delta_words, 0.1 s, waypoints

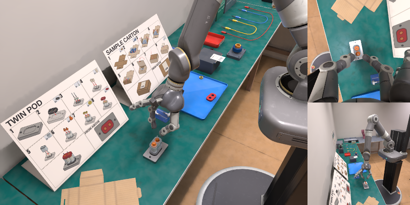R 11 746 665, -29 94 -19, -68 -5 74, 22, tips 0 -24 176, 30 125 156, 0 21 178, -30 125 157. Camera 880, -1 68 73, 100 1 0

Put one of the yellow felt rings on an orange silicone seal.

R left 2 up 6 near 1 tipaway 3 tipright 3 close 1t500499500i500500500m500500500r500500500
